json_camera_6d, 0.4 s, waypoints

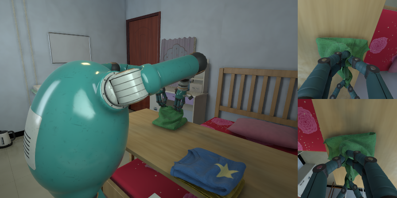R 200 69 1106, -7 89 46, -69 29 -66, 0, tips 0 -12 146, 12 4 147, -12 2 147. L 106 42 1195, 23 95 20, 67 -30 68, 0, tips 0 8 146, 12 -3 146, -12 -5 148. Base. Camera 1273, 1 -97 -24
{"right": {"position": [0.200, 0.069, 1.106], "rotation": [0.717, 0.361, -0.596, -0.693, 0.287, -0.661], "gripper": 0.000, "thumb": [0.000, -0.012, 0.146], "index": [0.012, 0.004, 0.147], "middle": [-0.012, 0.002, 0.147]}, "left": {"position": [0.106, 0.042, 1.195], "rotation": [-0.705, 0.026, 0.709, 0.670, -0.302, 0.678], "gripper": 0.000, "thumb": [0.000, 0.008, 0.146], "index": [0.012, -0.003, 0.146], "middle": [-0.012, -0.005, 0.148]}, "base": [0.000, 0.000, 0.000]}

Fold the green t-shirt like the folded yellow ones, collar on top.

{"right": {"position": [0.218, 0.094, 1.132], "rotation": [0.721, 0.360, -0.592, -0.691, 0.312, -0.652], "gripper": 0.000, "thumb": [0.000, -0.003, 0.142], "index": [0.012, -0.002, 0.144], "middle": [-0.012, -0.006, 0.143]}, "left": {"position": [0.123, 0.067, 1.220], "rotation": [-0.701, 0.024, 0.713, 0.668, -0.328, 0.668], "gripper": 0.000, "thumb": [0.000, 0.000, 0.142], "index": [0.012, 0.001, 0.145], "middle": [-0.012, 0.004, 0.144]}, "base": [0.000, 0.000, 0.000]}
